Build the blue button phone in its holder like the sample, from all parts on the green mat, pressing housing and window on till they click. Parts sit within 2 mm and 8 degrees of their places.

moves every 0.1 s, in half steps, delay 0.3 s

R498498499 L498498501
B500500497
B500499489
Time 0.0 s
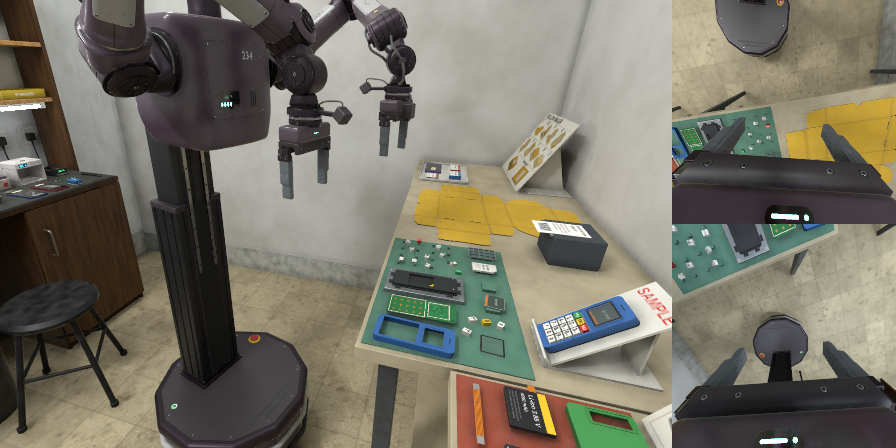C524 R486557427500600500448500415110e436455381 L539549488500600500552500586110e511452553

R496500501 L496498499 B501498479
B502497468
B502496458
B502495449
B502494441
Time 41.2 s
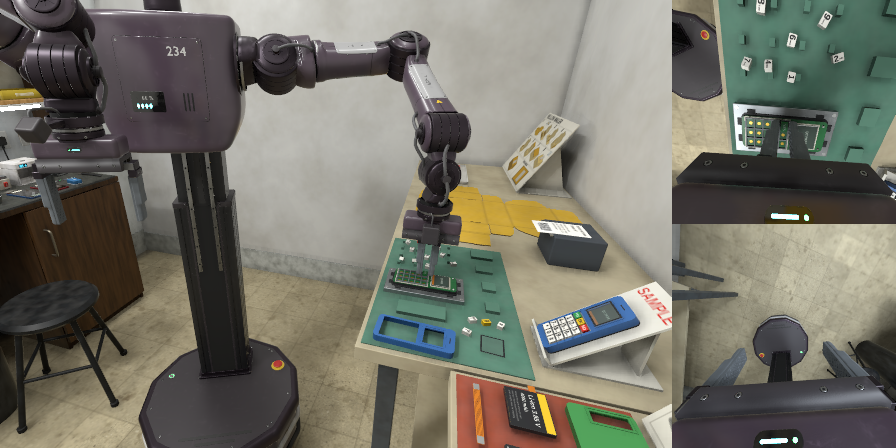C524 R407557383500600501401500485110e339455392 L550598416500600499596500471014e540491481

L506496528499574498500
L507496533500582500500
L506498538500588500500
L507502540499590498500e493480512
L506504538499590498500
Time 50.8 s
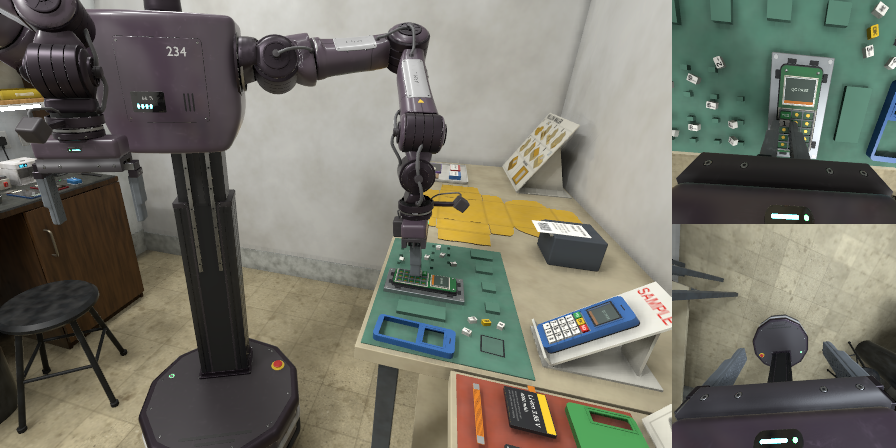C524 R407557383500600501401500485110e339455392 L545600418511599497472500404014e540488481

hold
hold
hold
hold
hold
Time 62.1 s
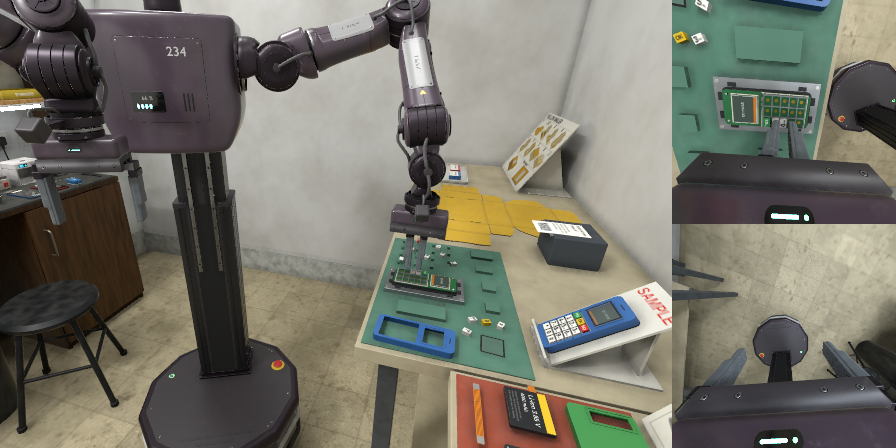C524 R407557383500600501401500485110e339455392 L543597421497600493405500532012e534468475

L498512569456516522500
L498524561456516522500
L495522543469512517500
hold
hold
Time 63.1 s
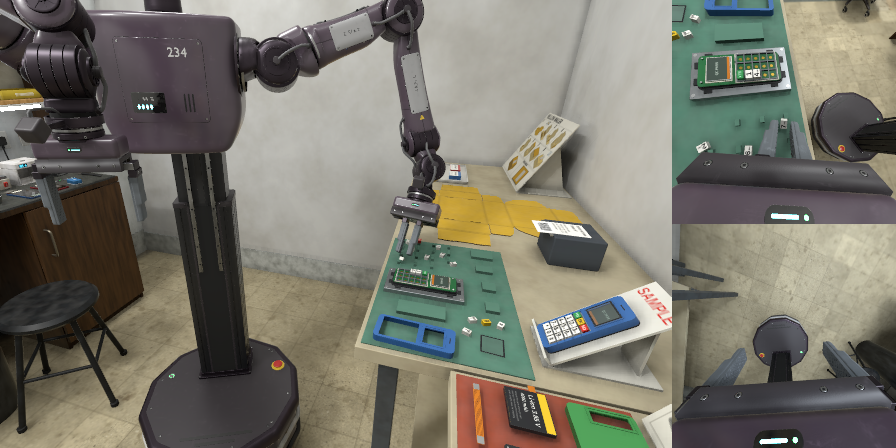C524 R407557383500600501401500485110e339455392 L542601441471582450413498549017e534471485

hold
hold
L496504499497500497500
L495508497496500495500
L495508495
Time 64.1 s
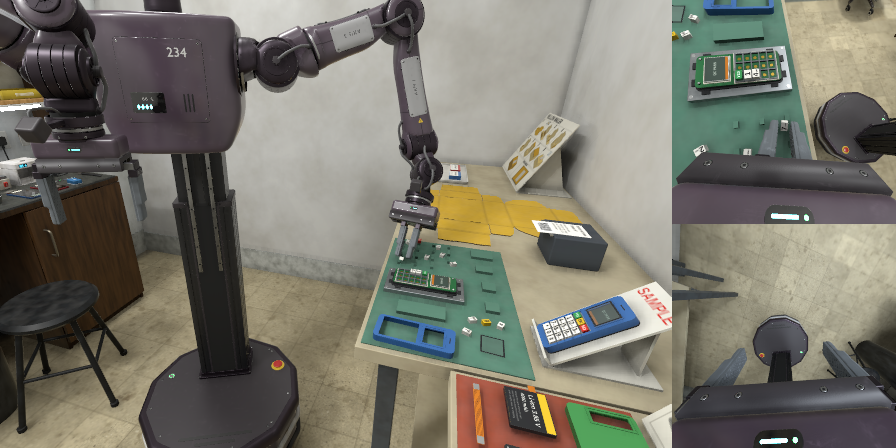C524 R407557383500600501401500485110e339455392 L542603440472582449413501549017e535473485

hold
hold
hold
hold
hold
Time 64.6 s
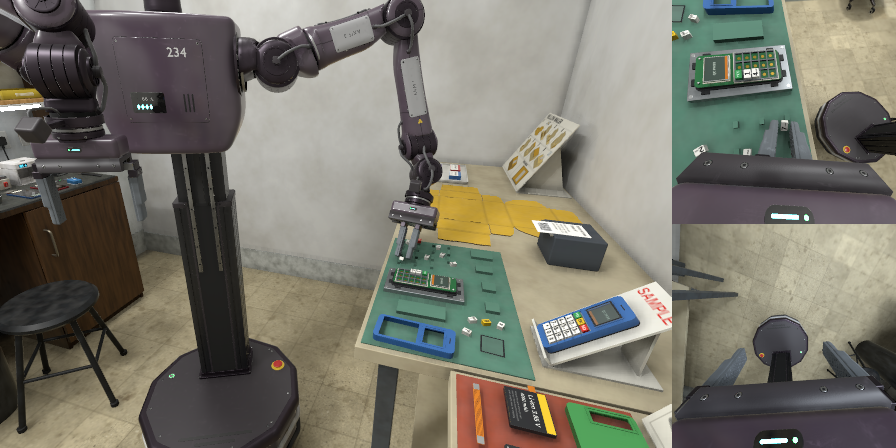C524 R407557383500600501401500485110e339455392 L542603440473582449413501549010e535473485

L496498501500500500497
hold
hold
hold
hold
hold
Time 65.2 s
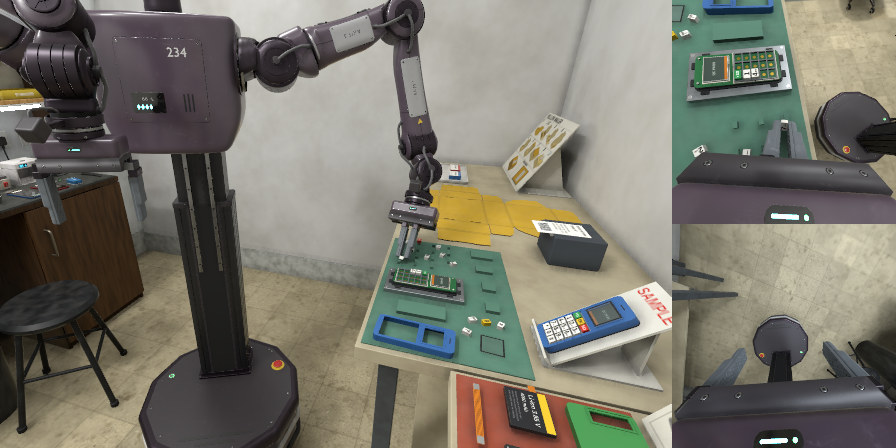C524 R407557383500600501401500485110e339455392 L542603440473582449413501549009e535473485

L498496501
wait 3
L498490501
L498478499502500499500
L497466480520492488500
L495462460540486479500
L492472450547486476500
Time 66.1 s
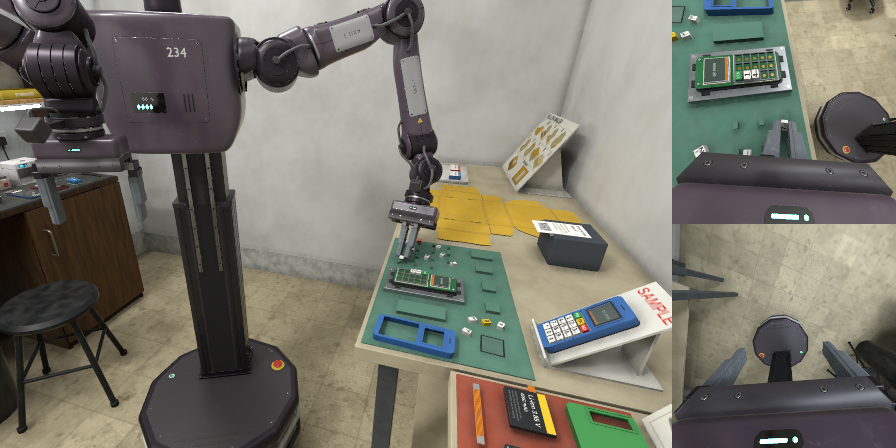C524 R407557383500600501401500485110e339455392 L542602440473582449413501549009e534471485

L493486446546486477500
L495494445544486478500
L497498457538488481500
L498504469534490487500
L496506476530490488500e537586475
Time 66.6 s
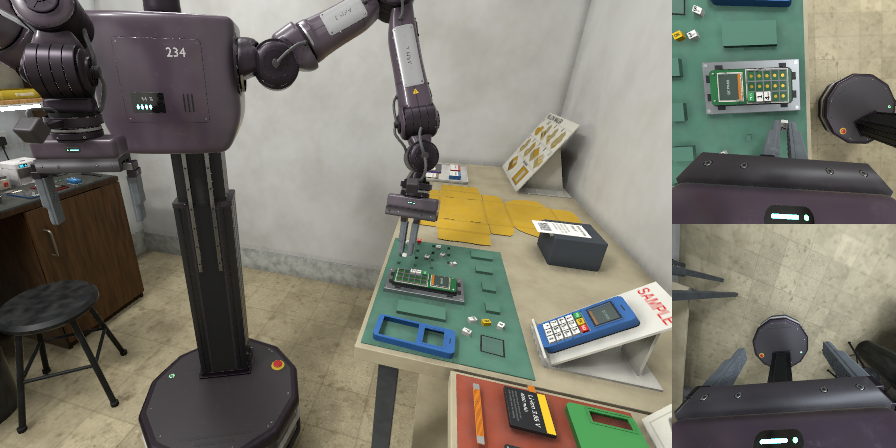C524 R407557383500600501401500485110e340455392 L541595427494598480408502538009e532463477

L495504481526490489500e537608492
L495500491515494494500e522576498
hold
hold
hold
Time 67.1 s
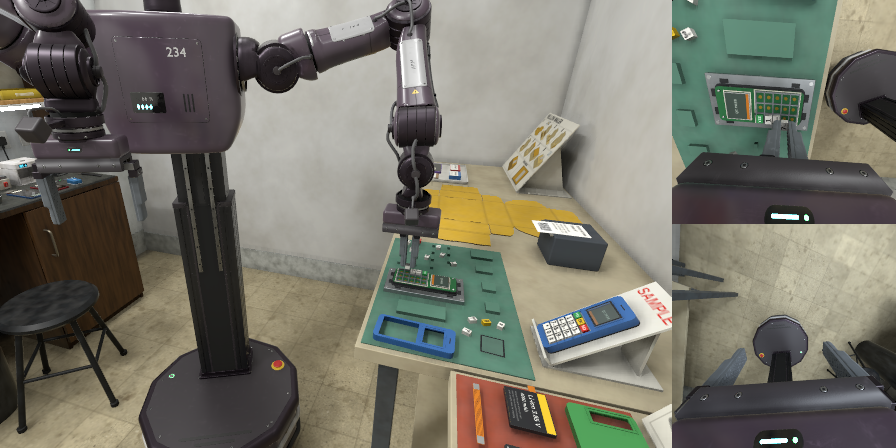C524 R407557383500600501401500485110e339455392 L541597419505600508405503530009e539482472

hold
hold
L499504502502500501500
L499508504
L499506504
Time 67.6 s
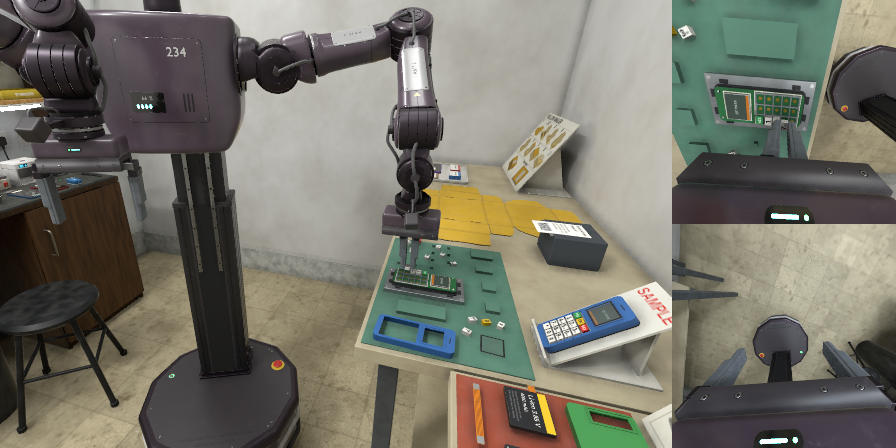C524 R407557383500600501401500485110e339455392 L541597419506599509405503530009e539482472

L499502502
hold
L497498503
hold
hold
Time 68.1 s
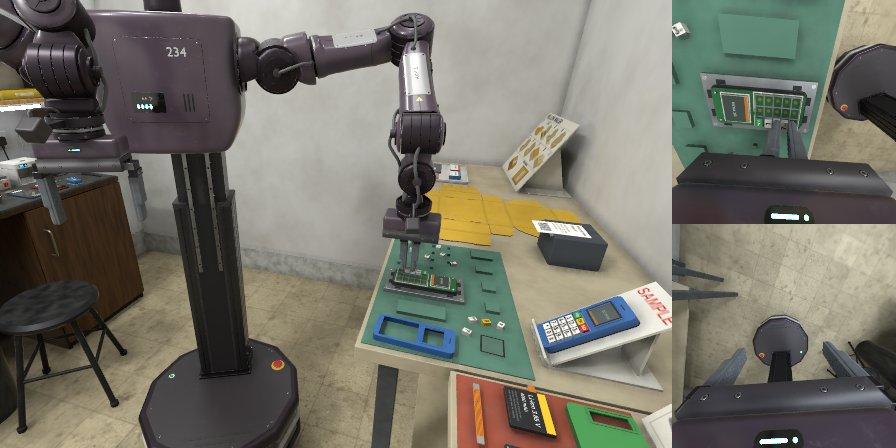C524 R407557383500600501401500485110e339455392 L541599419505599510405502530009e540485472

hold
L499498502500500500505
hold
hold
hold
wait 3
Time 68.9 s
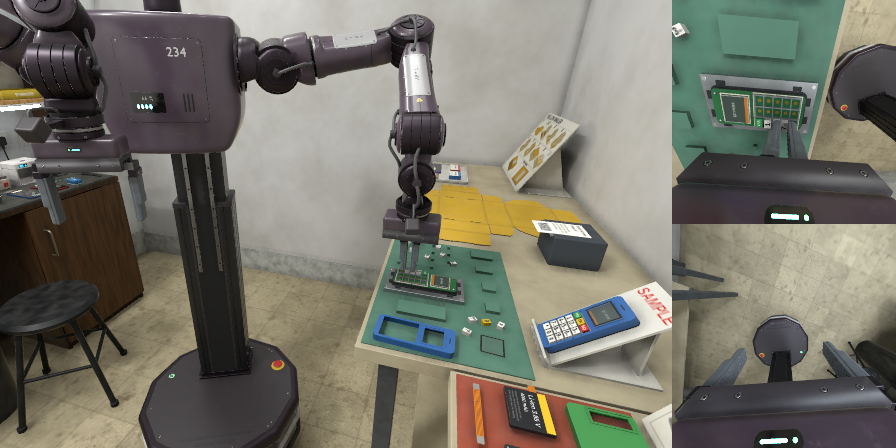C524 R407557383500600501401500485110e339455392 L541599419505599510405502530014e540485472

hold
L497496503500500500503
L497496505500500500503
L497498505500500500503
L499498504500500500503
L499496502500500500503
L499496502500500500495
hold
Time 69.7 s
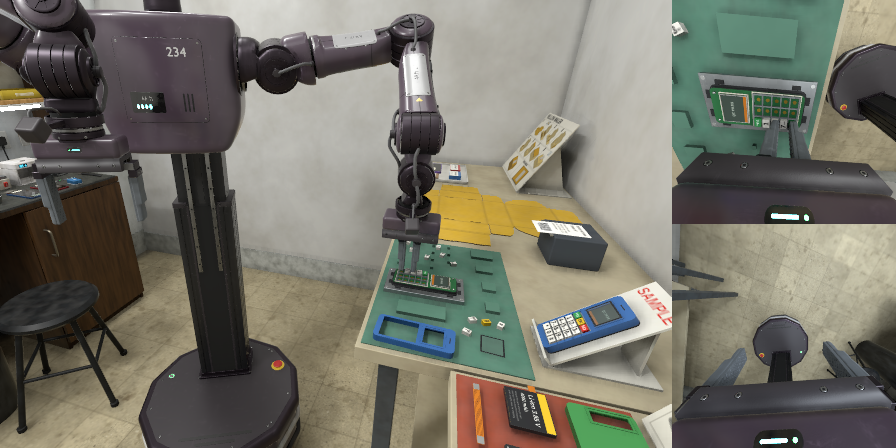C524 R407557383500600501401500485110e339455392 L541599420505599511404501530017e540485472

hold
L497498503500500500504
hold
hold
hold
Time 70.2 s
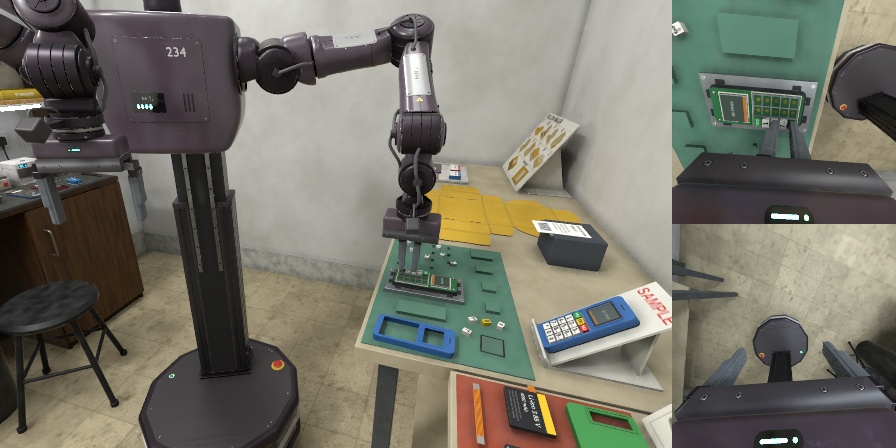C524 R407557383500600501401500485110e339455392 L541598420504599511404501530011e540485472

L499490504
L499482504
L499470502
L497464503
L499474502
hold
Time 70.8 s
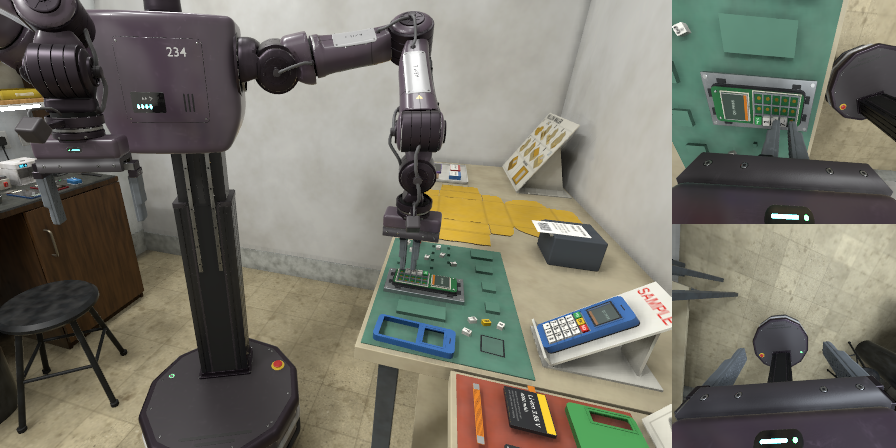C524 R407557383500600501401500485110e339455392 L541596420504599511404501530011e539481472

hold
L499498502
L497498503498494499509
L496496501498474499500
L496494501496448501500
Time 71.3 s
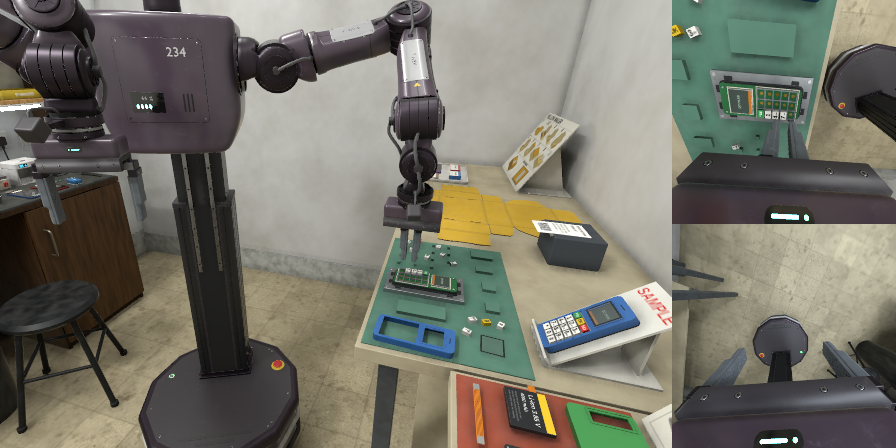C524 R407557383500600501401500485110e339455392 L541592420504599511404501530011e539479472

L494496502494426502500
L494498502492414500500
L494502502491406498500
L496504501493402498500
L496506501495402497500
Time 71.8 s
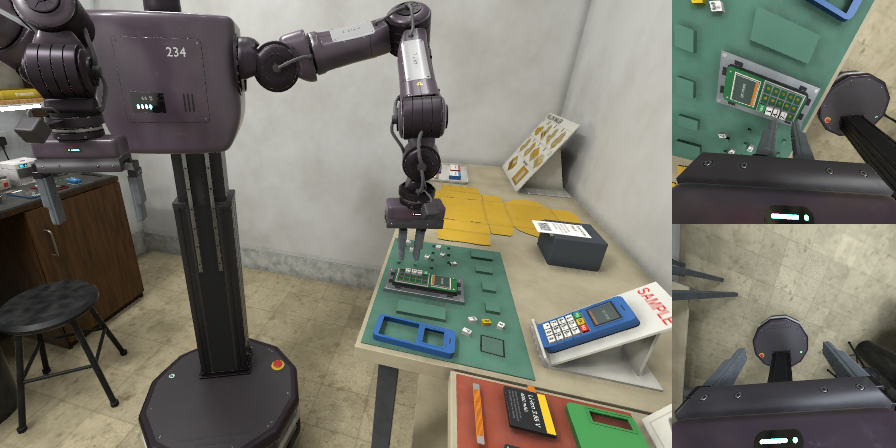C524 R407557383500600501401500485110e339455392 L540592419500600508401501485020e538479475

L496508501495406495500
L498512501495420495500
L498514501497436497500
L498510501499464498500
L498502501499488498500
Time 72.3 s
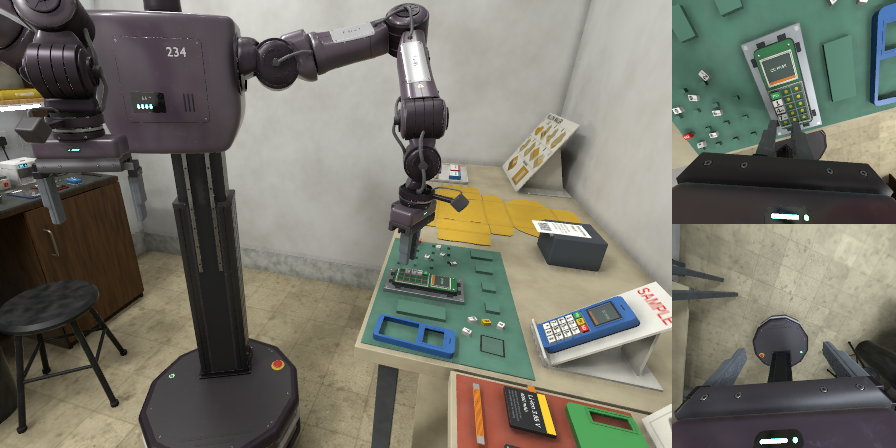C524 R407557383500600501401500485110e339455392 L540594419499600501449500414020e538480479

hold
hold
L497506505
L500512506
L499512504
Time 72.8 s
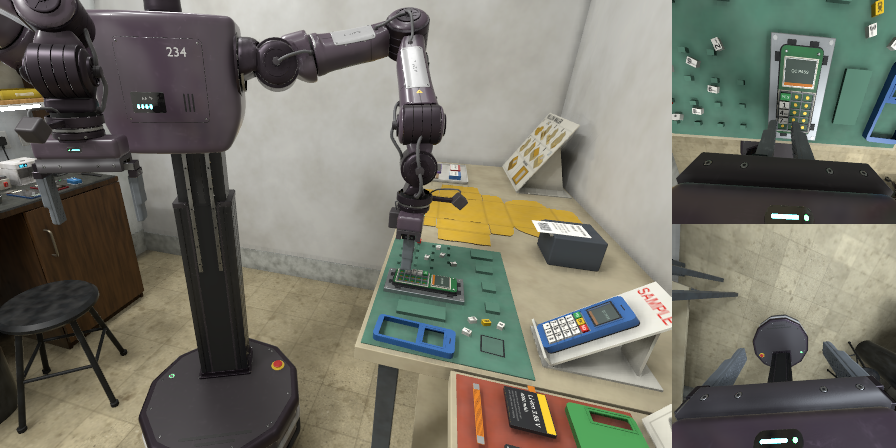C524 R407557383500600501401500485110e339455392 L540596419500600500471500404020e539481479

L498508501
hold
hold
L499498502500500500490
hold
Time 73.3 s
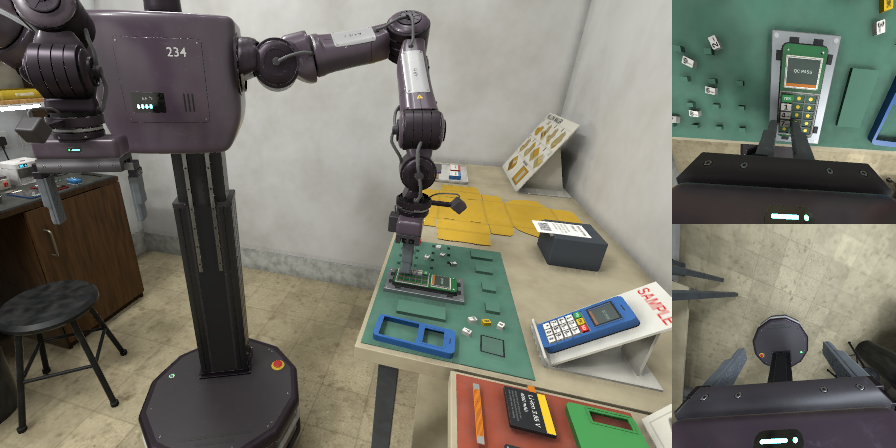C524 R407557383500600501401500485110e339455392 L540599419500600500470500404020e539483478

hold
hold
hold
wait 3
L497488503
L497480503
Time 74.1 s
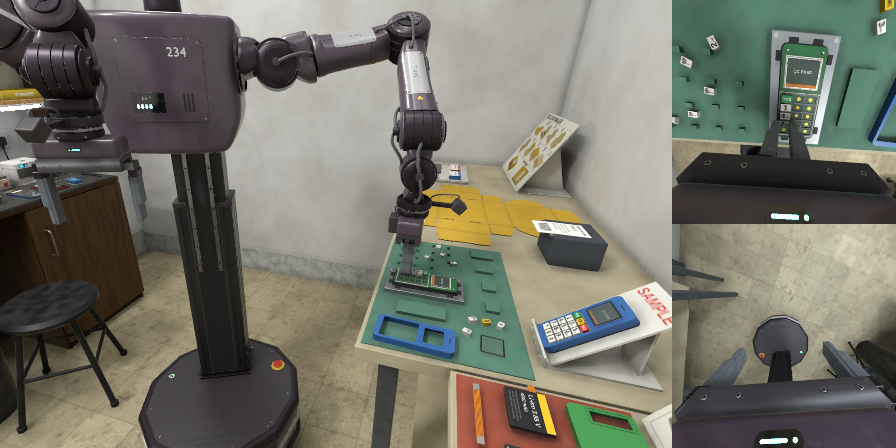C524 R407557383500600501401500485110e339455392 L540599419500600500470500404014e539483478

L499478502
L499484502
hold
L496500501
L496502501
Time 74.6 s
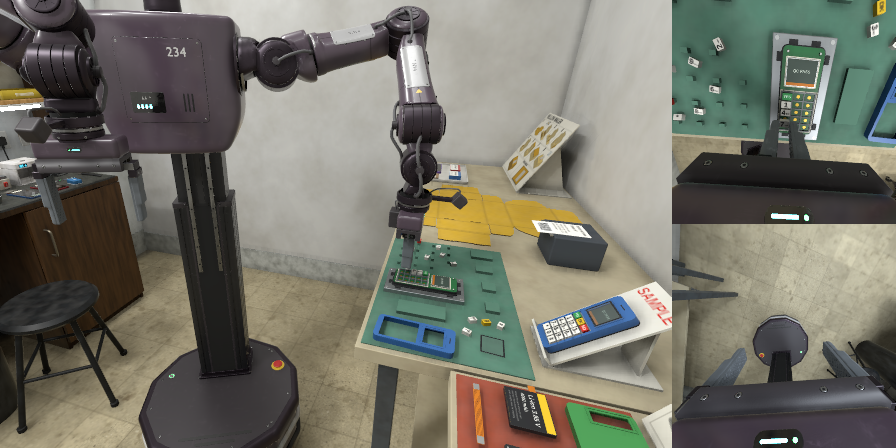C524 R407557383500600501401500485110e339455392 L540595419500600500470500404014e538480479

L497502503
hold
L499500502
L499500502
hold
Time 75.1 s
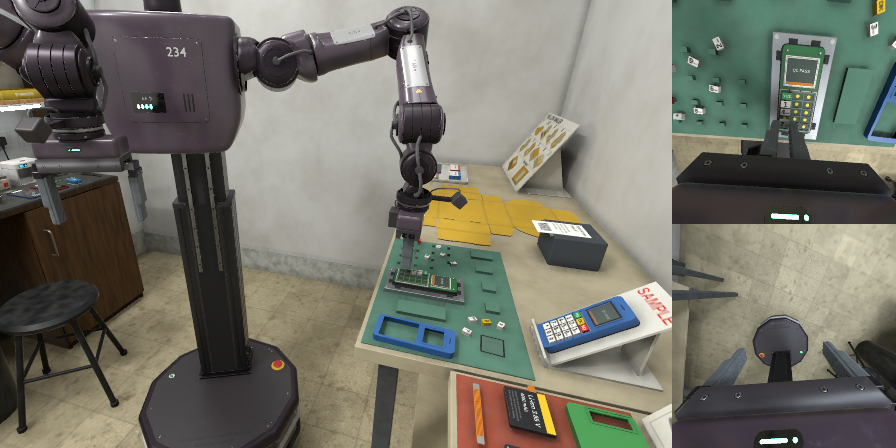C524 R407557383500600501401500485110e339455392 L540596419500600500470500404014e538480479

hold
L498500501
hold
L499498502
hold
hold
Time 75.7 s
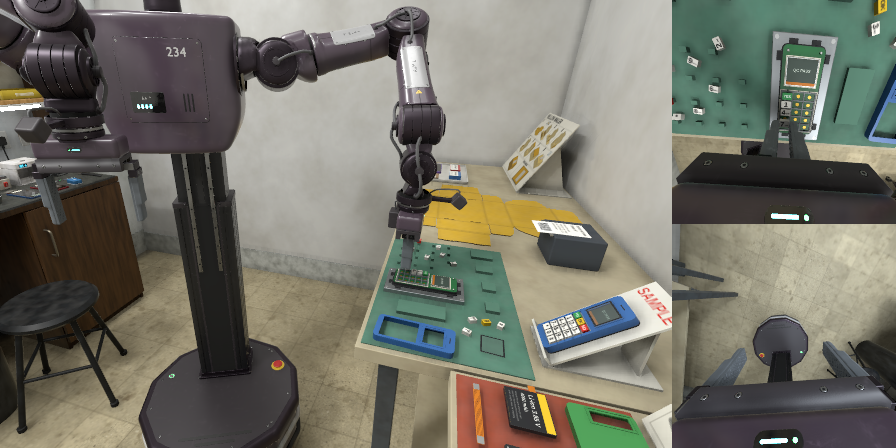C524 R407557383500600501401500485110e339455392 L540597419500600500470500404014e539481479

L496504501
L498512501
L499512502
L499508502
L497504503
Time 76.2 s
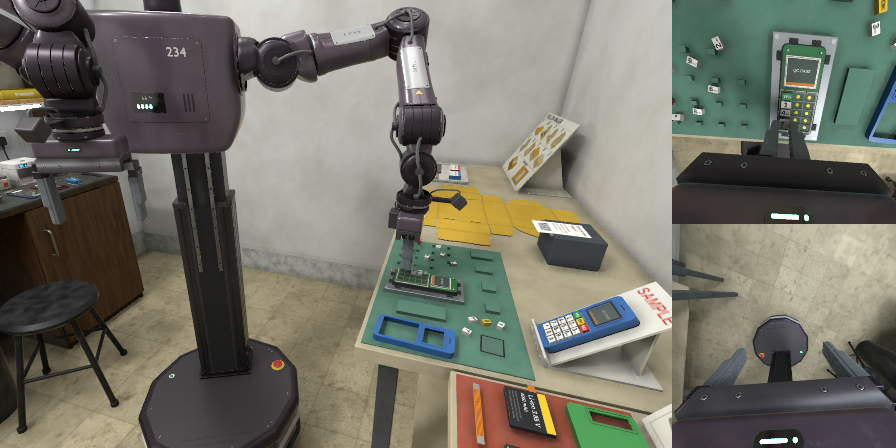C524 R407557383500600501401500485110e339455392 L540597419500600500470500404014e539482478

hold
hold
hold
L499500502500500500514
L499500502500500500504
